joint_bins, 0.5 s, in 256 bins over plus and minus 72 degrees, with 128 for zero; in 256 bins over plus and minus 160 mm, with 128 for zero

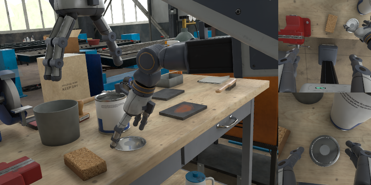R joints -9 86 78 -3 -60 89, 652 -89 935, 45 2 -89, 17 -98 6, 109, tips 0 -64 145, 12 63 146, -12 63 146. L joints -7 116 117 0 -115 97, 533 107 1172, 0 0 -100, 0 -100 0, 126, tips 0 75 145, 12 -74 147, -12 -74 147. Torso joints 676. Camera 135 403 1237, 66 -71 -25, -74 -67 -8

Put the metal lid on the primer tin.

128 125 130 128 131 128 221 128 128 128 128 128 128 128 128 128 128 128 128 128 128 128 255 128 128 128 128 128 128 128 128 128 128
